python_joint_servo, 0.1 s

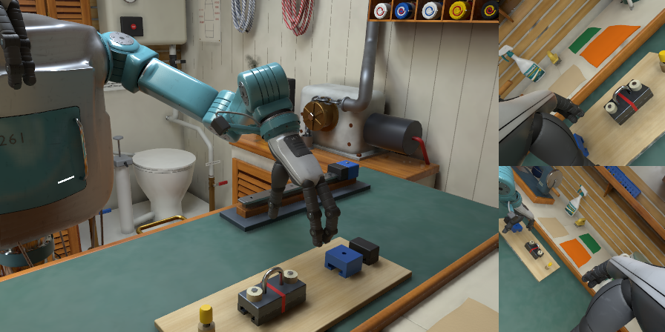R joints 135 40 -78 124 94 -100 84, 409 -129 326, 0 0 -100, 100 0 0, 96, tips 15 -12 123, 21 106 124, 4 106 125. L joints 72 24 -44 82 39 -82 26, 660 165 91, 0 0 -100, -98 19 0, 93, tips 15 7 125, 24 -101 126, 6 -101 125. Torso joints 240. Camera 1001 -343 391, -62 72 -32, 75 66 1
right.servo_j([2.354, 0.701, -1.358, 2.166, 1.641, -1.743, 1.467])
right.gripper.move(0.096)
right.move_thumb(0.015, -0.012, 0.123)
right.move_index(0.021, 0.106, 0.124)
right.move_middle(0.004, 0.106, 0.125)
left.servo_j([1.254, 0.416, -0.771, 1.427, 0.684, -1.433, 0.452])
left.gripper.move(0.093)
left.move_thumb(0.015, 0.007, 0.125)
left.move_index(0.024, -0.101, 0.126)
left.move_middle(0.006, -0.101, 0.125)
torso.move(0.240)

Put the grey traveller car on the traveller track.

left.servo_j([1.314, 0.263, -0.815, 1.266, 0.611, -1.398, 0.484])
